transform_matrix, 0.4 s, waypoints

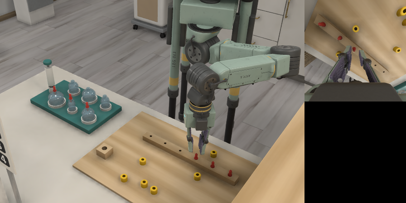R 693 71 87, 0 0 -100, 34 -94 0, 21. Camera 1576 190 883, -78 -23 -58, -28 96 0
matrix: 0.940 0.342 -0.002 0.693 0.342 -0.940 -0.003 0.071 -0.003 0.002 -1.000 0.087; gripper: 0.021

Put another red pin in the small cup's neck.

matrix: 0.939 0.344 -0.001 0.694 0.344 -0.939 0.002 0.076 0.000 -0.002 -1.000 0.054
